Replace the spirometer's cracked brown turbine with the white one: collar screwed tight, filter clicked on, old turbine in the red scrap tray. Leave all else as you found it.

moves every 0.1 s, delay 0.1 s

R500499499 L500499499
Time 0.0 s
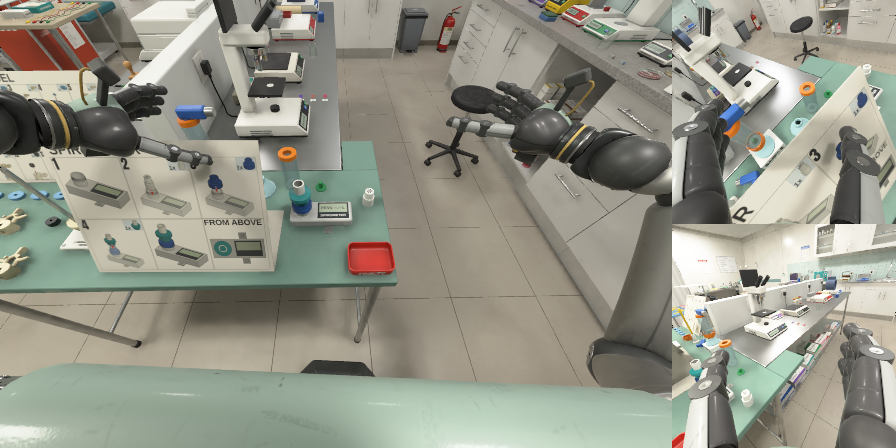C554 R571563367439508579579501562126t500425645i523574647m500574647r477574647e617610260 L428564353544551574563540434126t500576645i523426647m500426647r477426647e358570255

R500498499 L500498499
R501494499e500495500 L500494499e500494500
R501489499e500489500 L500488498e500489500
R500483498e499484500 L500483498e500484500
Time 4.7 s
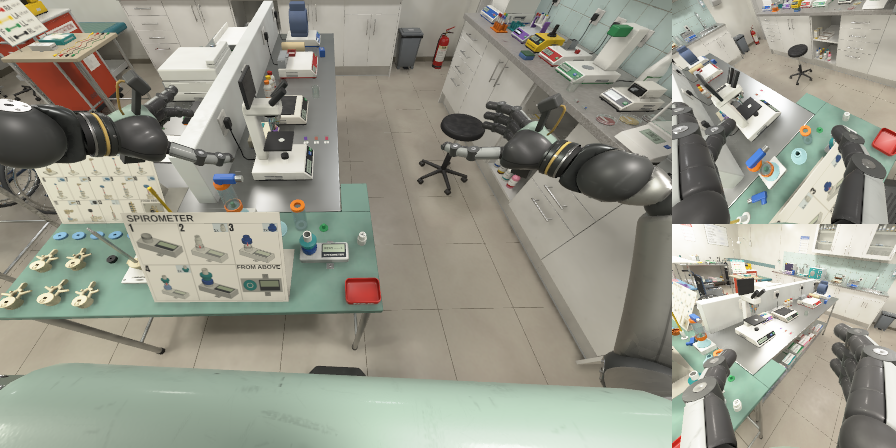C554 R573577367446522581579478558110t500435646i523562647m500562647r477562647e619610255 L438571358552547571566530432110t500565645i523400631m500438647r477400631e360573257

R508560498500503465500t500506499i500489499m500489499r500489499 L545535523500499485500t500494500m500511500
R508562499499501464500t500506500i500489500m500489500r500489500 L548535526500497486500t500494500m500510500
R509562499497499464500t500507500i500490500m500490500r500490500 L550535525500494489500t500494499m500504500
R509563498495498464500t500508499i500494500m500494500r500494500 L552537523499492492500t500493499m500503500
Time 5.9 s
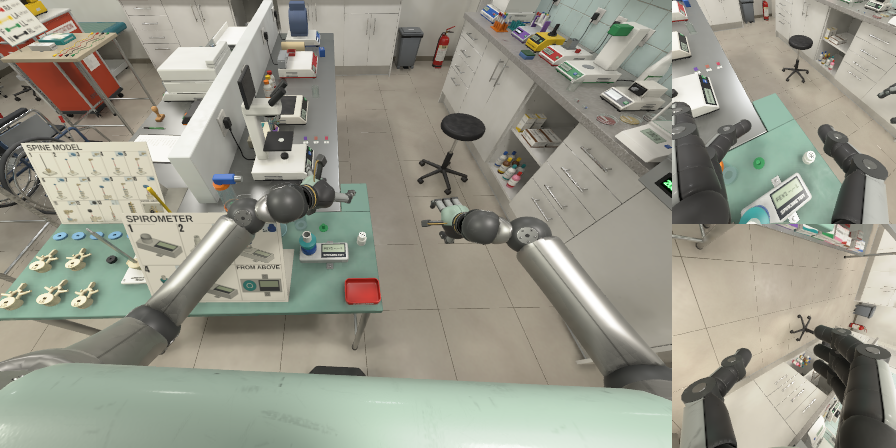C554 R583652366508575565487436576072t500453645i523542646m500542646r477542646e619611251 L504625374544554572585501447079t500549645i523400631m500453646r477400631e412622278

R501508499t500502500i500500501m500500501r500500501 L543534476489502507500i500498498r500498498e539507507
R500502498499500499500t500498500i500503500m500503500r500503500 L535528478490502505500e534506503
Rt500499500 L525522482492502504500e526504502
R498498499 L516515488495502503500
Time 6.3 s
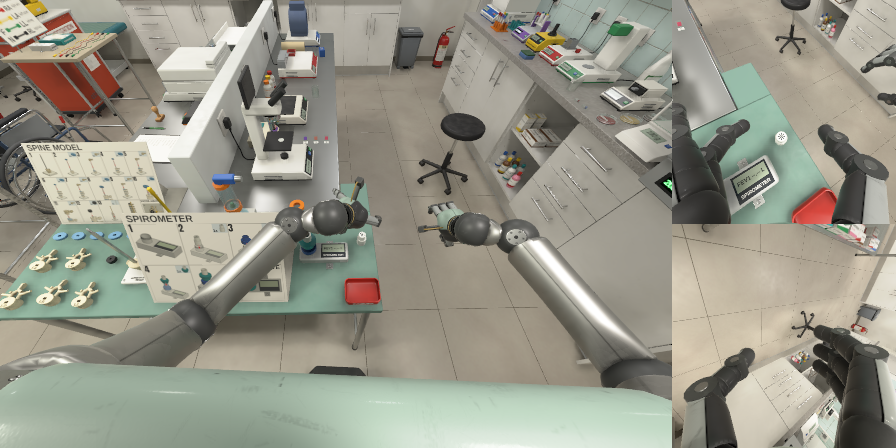C554 R584656365512577563482439577068t500456645i523542647m500542647r477542647e619611253 L522640364540568561583500444080t500550645i523398629m500452647r477398629e428625281

L507508494
hold
hold
hold
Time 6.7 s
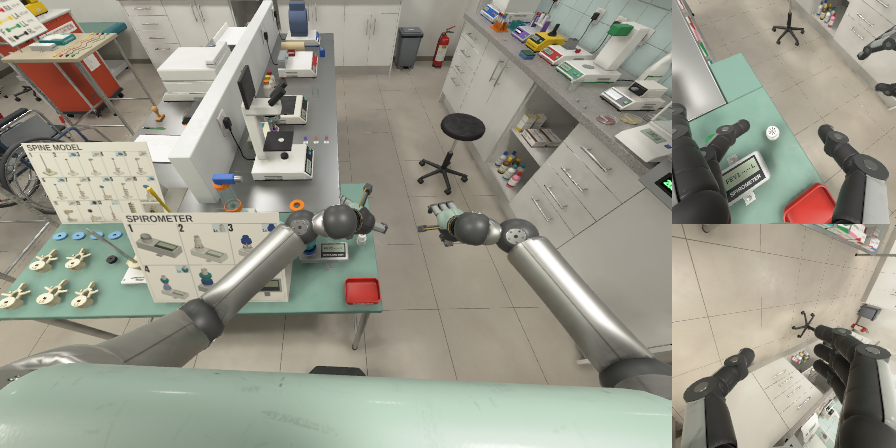C554 R584656366512577563482439577069t500456645i523543647m500543647r477543647e618611253 L525643362539571558582501443080t500550645i523398629m500452647r477398629e431626282

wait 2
R499498499 L499498498
R498498498 L498498498
hold
R499498499
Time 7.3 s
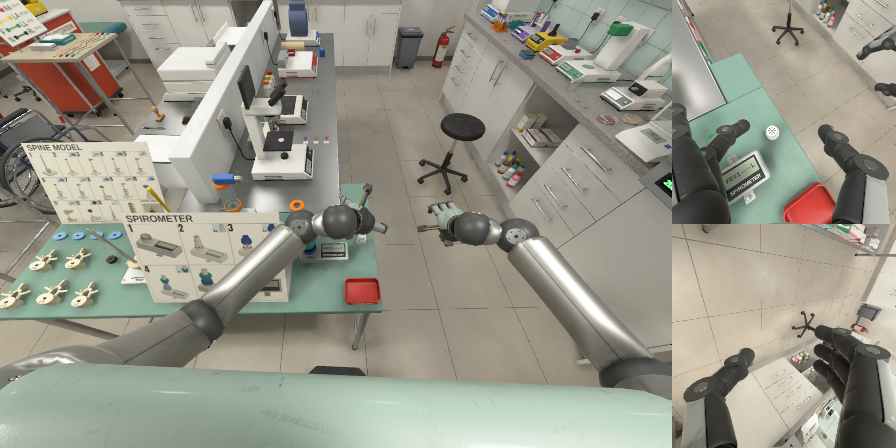C554 R583656365512577563482439577069t500456645i523543647m500543647r477543647e619611253 L525643362540571558582500443080t500550645i523398629m500452647r477398629e432626281

hold
L499499499
R499499499 B500499501
B499495505
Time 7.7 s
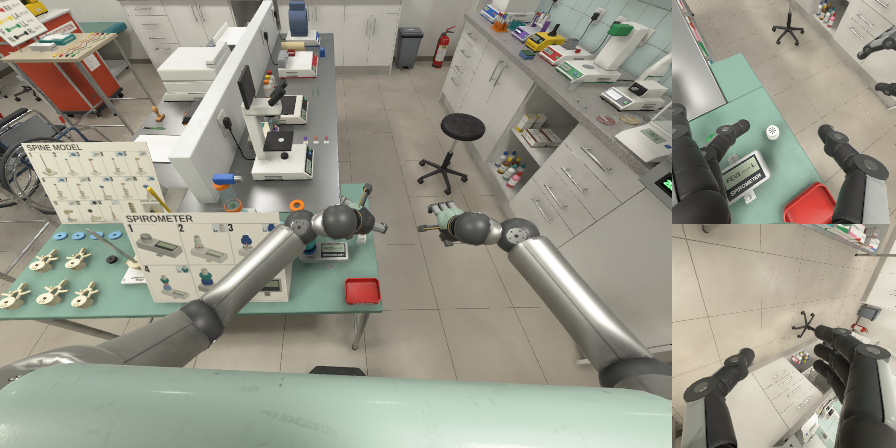C554 R584655365512577563482439577069t500456645i523543647m500543647r477543647e618611253 L525643362540571558582500443080t500550645i523398629m500452647r477398629e432626281

B499490512
B499485518
B498480523
B497474529
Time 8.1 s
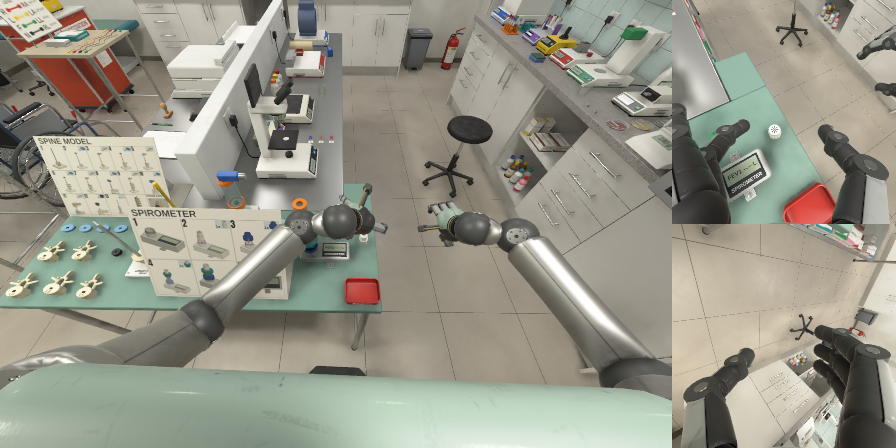C554 R584655365512577563482439577069t500456645i523543647m500543647r477543647e618611252 L525643362540571558582500443080t500550645i523398629m500452647r477398629e432626282

B497469535
B497465541
B497461546
B497456550
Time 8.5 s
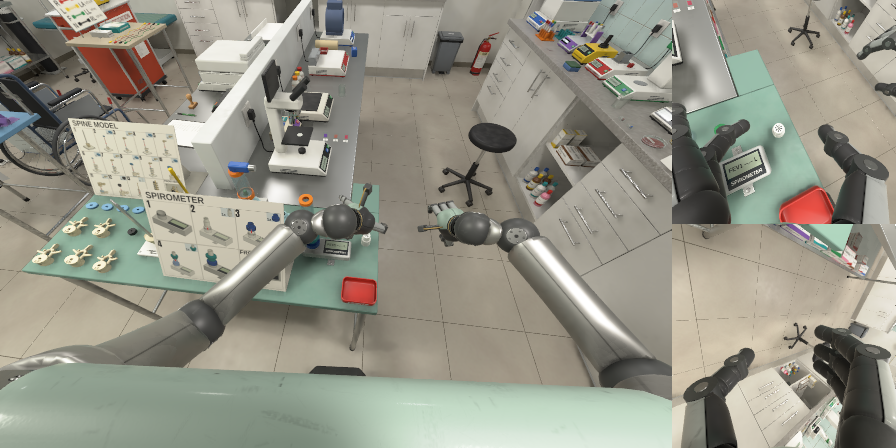C554 R584655365512577563482439577069t500456645i523543647m500543647r477543647e619611253 L525643362540571558582500443080t500550645i523398629m500452647r477398629e432626281

B497451556
B496448560
B496446563
B497441568
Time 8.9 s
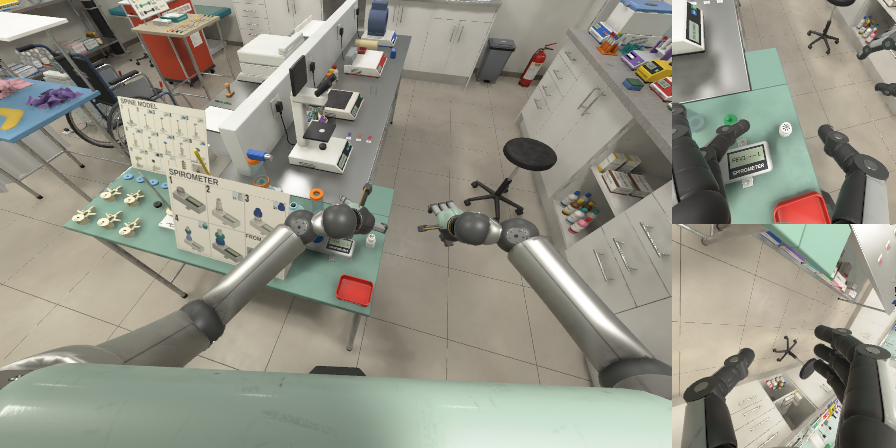C554 R584655366512577563482439577069t500456645i523543647m500543647r477543647e619611253 L525643362540571558582500443080t500550645i523398629m500452647r477398629e432626281

B497440570
B496437573
B496435575
B497433577
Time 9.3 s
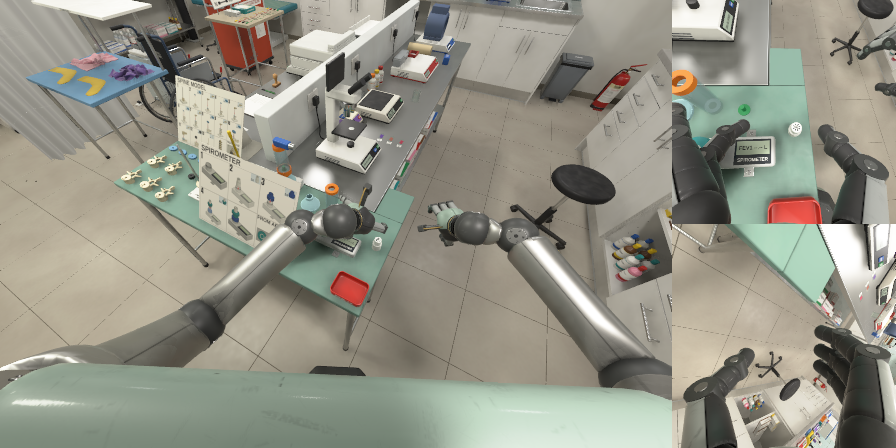C554 R584655366512577563482439577069t500456645i523543647m500543647r477543647e616611251 L525643362540571558582500443080t500550645i523398629m500452647r477398629e430626284

B497431579
B497432579
B497431580
B497430581
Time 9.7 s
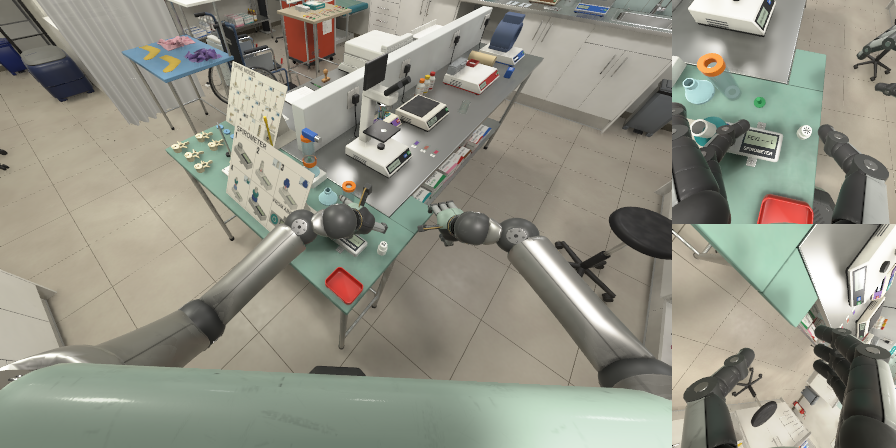C554 R583655366512577563482439577069t500456645i523543647m500543647r477543647e615611251 L525643362540571558582500443080t500550645i523398629m500452647r477398629e430626285

B496431580
B496432579
B497432578
B497434576
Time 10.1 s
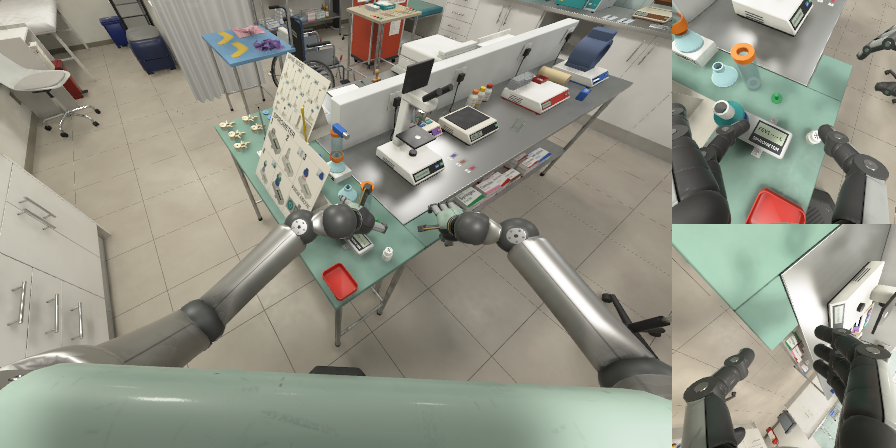C554 R583655366512577563482439577069t500456645i523543647m500543647r477543647e618611254 L525643362540571558582500443080t500550645i523398629m500452647r477398629e432626282

B496437573
B496440570
B497441568
B497445564
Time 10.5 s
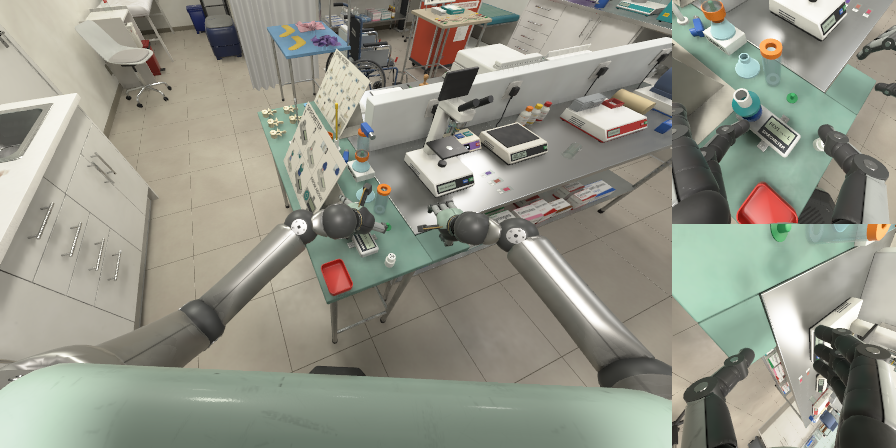C554 R583656366512577563482439577069t500456645i523543647m500543647r477543647e618611254 L524643362540571558582500443080t500550645i523398629m500452647r477398629e431626282

B497449559
B497451556
B497456551
B496460547
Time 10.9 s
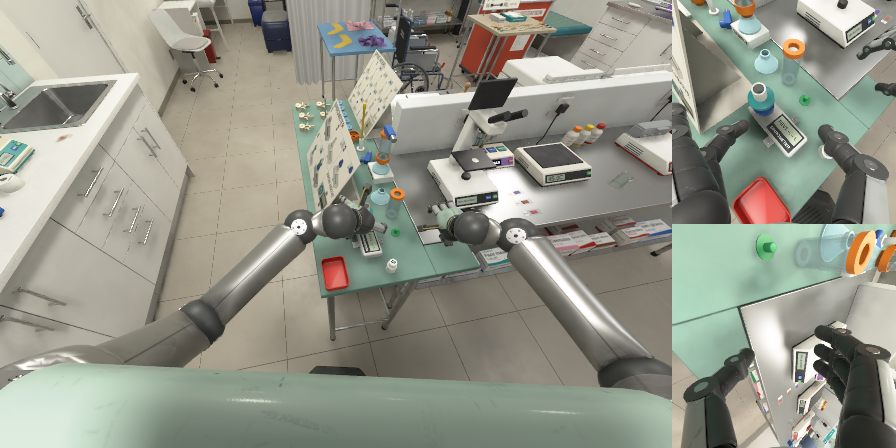C554 R583655366512577563482439577069t500456645i523543647m500543647r477543647e618611254 L524643362540571558582500443080t500550645i523398629m500452647r477398629e431626282

B497465541
B497469535
B498474530
B498480524
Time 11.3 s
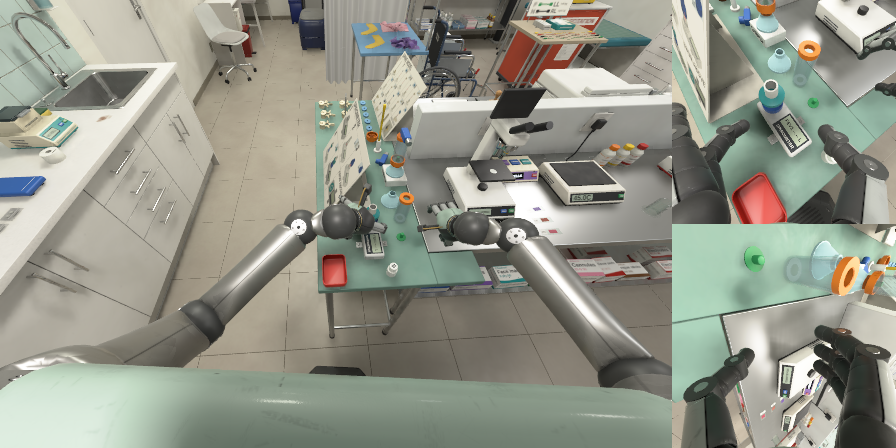C554 R583655366512577563482439577069t500456645i523543647m500543647r477543647e617611253 L524643362540571558582500443080t500550645i523398629m500452647r477398629e431626282

B498485518
B498490512
B499495506
hold
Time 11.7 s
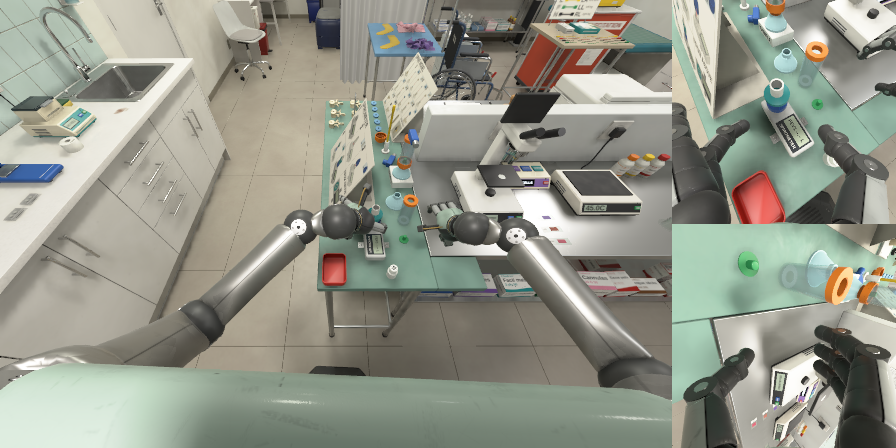C554 R583655365512577563482439577069t500456645i523543647m500543647r477543647e618611253 L524643362540571558582500443080t500550645i523398629m500452647r477398629e431626281

hold
hold
hold
hold
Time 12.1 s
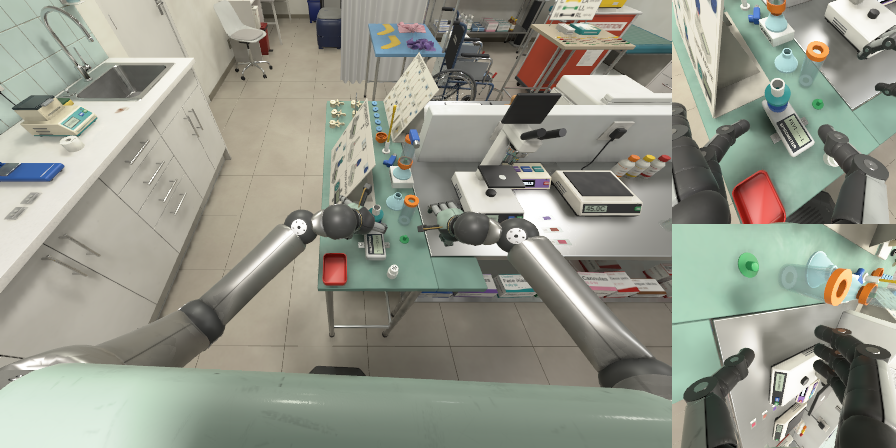C554 R584655365512577563482439577069t500456645i523543647m500543647r477543647e619611253 L525643362540571558582500443080t500550645i523398629m500452647r477398629e432626281

hold
hold
hold
L500500499500497500500
L502501498501494500500
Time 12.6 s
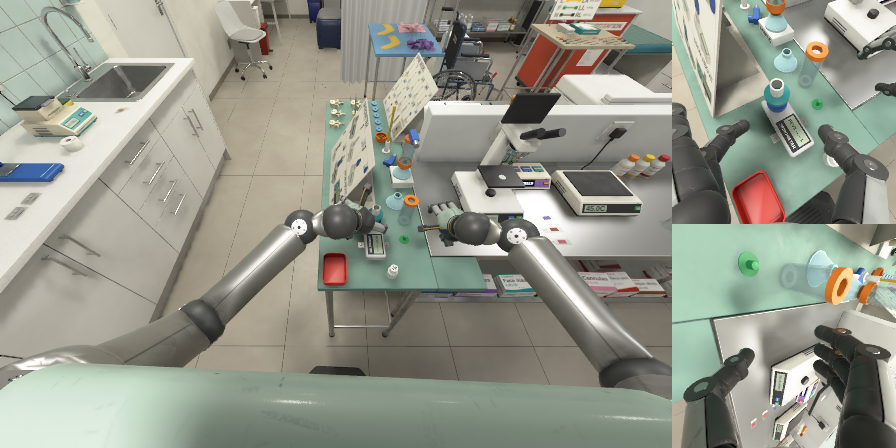C554 R584655365512577563482439577069t500456645i523543647m500543647r477543647e618611253 L525643362540571558582500443080t500550645i523398629m500452647r477398629e432626281

L504501498501493499500
L504502498501491499500
L506503499501487500500
L508504499502485500500
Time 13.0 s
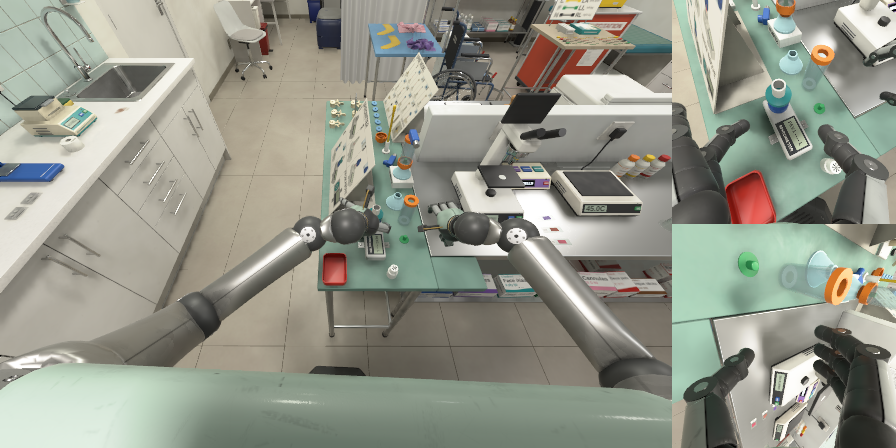C554 R584655365512577563482439577069t500456645i523543647m500543647r477543647e618611253 L526643362535570562587500451080t500550645i523398629m500452647r477398629e430623285

L508505500502484499500e509482525
L507507501502484499500e516485521
L507508503501487499500e520489517
L506509506501490499500e520492512
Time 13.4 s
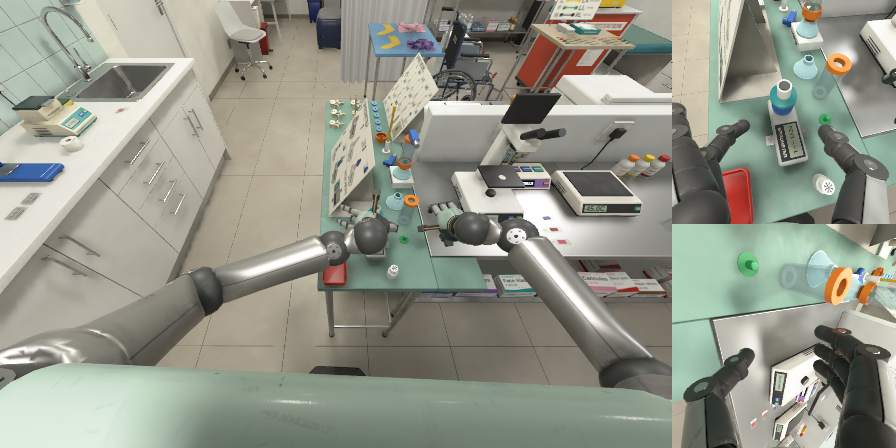C554 R584656365512577563482439577069t500456645i523543647m500543647r477543647e619611253 L530646362520569570596500472080t500550645i523398629m500452647r477398629e433616296

L504509508501494500500e516497504
L501508507e510501499
L500504504e505503498
Le502502499
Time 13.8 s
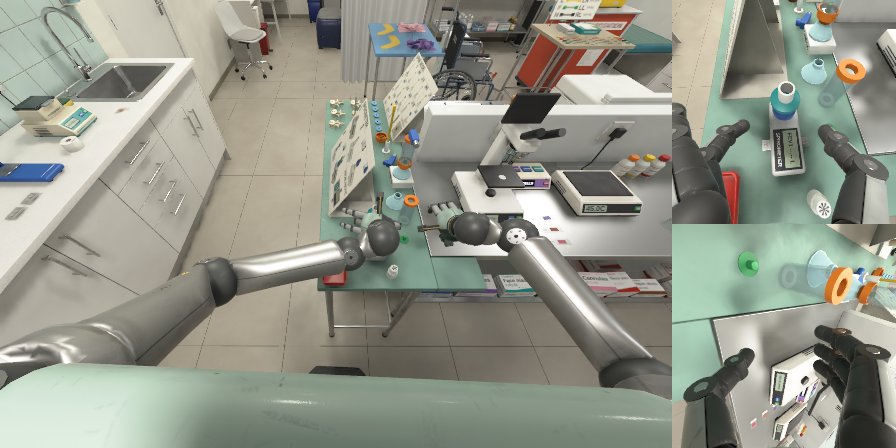C554 R583656365512577563482439577069t500456645i523543647m500543647r477543647e618611253 L532650366511568573599500484080t500550645i523398629m500452647r477398629e439614299

hold
hold
hold
L499502503
L500506508
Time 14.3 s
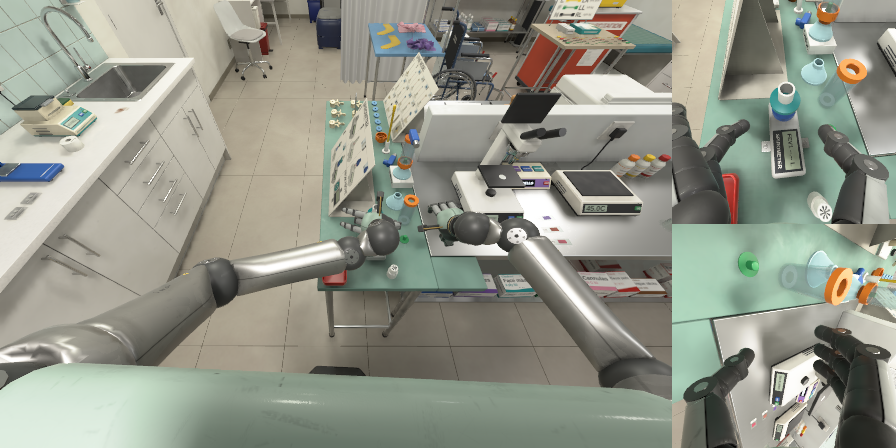C554 R583655365512577563482439577069t500456645i523543647m500543647r477543647e618611253 L532651367512568573599500484080t500550645i523398629m500452647r477398629e439614299

L501511513
L502513516
L502514518
L502514518
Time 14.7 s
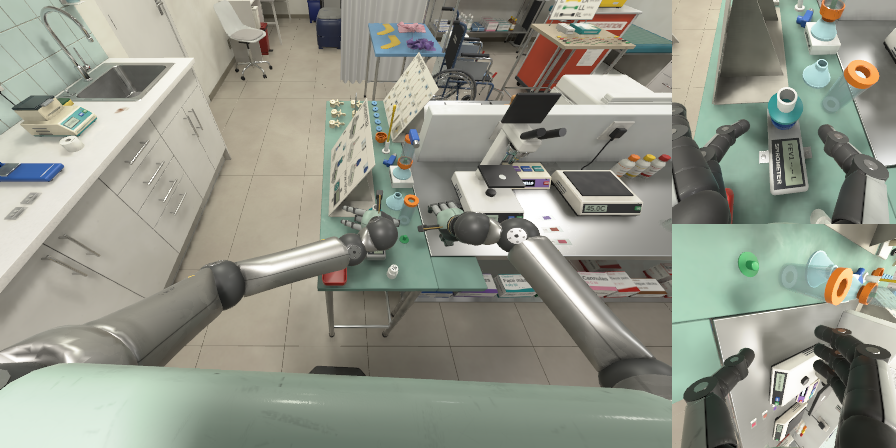C554 R583655365512577563482439577069t500456645i523543647m500543647r477543647e618611253 L533656373511568573599500484080t500550645i523398629m500452647r477398629e442615298

L502514517
L501514517
L501511513
L500507509
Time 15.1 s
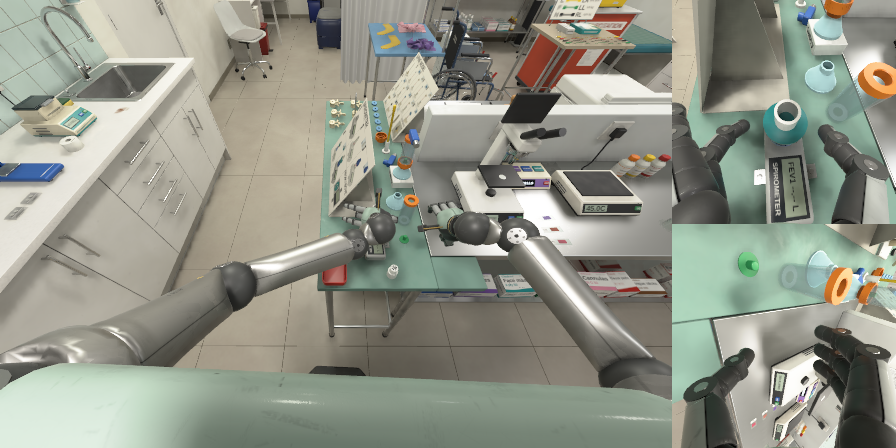C554 R583655365512577563482439577069t500456645i523543647m500543647r477543647e618611253 L534663381511568573599500484080t500550645i523398629m500452647r477398629e447615297

hold
hold
hold
L498499499
hold
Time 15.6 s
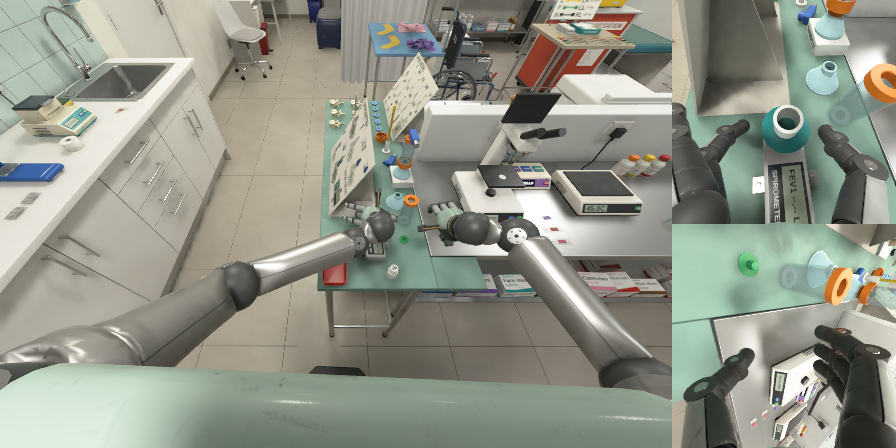C554 R583655365512577563482439577069t500456645i523543647m500543647r477543647e618611253 L534664383512568573599500484080t500550645i523398629m500452647r477398629e449615297

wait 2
Lt500496500m500504500
Lt500493500m500507500
Lt500490500m500510500
Lt500490500m500511500
Lt500492500m500512500
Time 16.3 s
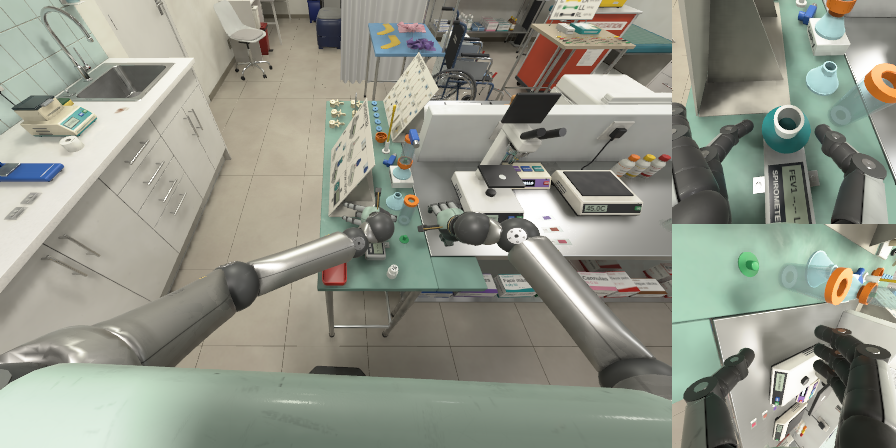C554 R583655365512577563482439577069t500456645i523543647m500543647r477543647e618611253 L534664383512568573599500484069t500544645i523398629m500458647r477398629e449615297

Lt500491500m500511500
Lt500494500m500505500
L499499499t500499500m500501500
Lt500491498i500503502m500516496r500503502
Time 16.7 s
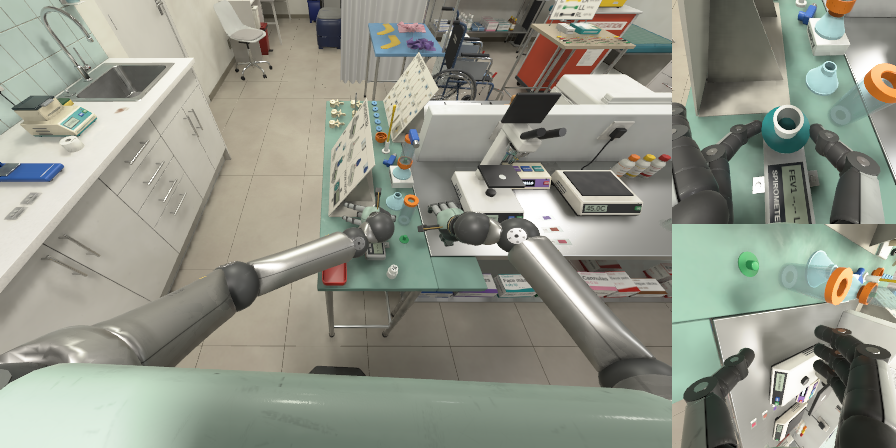C554 R583655365512577563482439577069t500456645i523543647m500543647r477543647e618611253 L534664383512568573599500484052t500538645i523398629m500467647r477398629e449615297

Lt500481496i500506505m500530490r500506505
Lt500473493i500506505m500539484r500506505
Li500506505m500537485r500506505
R499499499499499499500 L499498499t500472492i500506505m500538484r500506505
R499499499498496499500 L499497499i500507505r500507505
